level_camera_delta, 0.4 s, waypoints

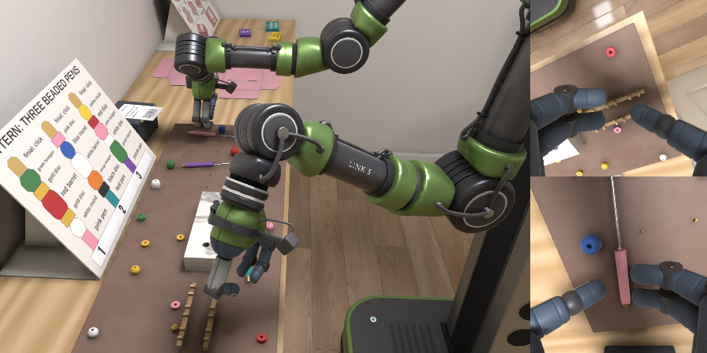R -152 614 1139, 1 100 5, -19 5 -98, 20, tips 0 -19 129, 12 18 130, -12 18 130. L -36 531 489, 0 100 0, -55 0 -84, 20, tips 0 19 129, 12 -18 130, -12 -18 130. Base. Camera 666, 0 57 82, 100 0 0

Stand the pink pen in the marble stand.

R500541498500497501499t500500500i500500500m500500500 L500500500500500500500t500500500i500500500m500500500 B500500500
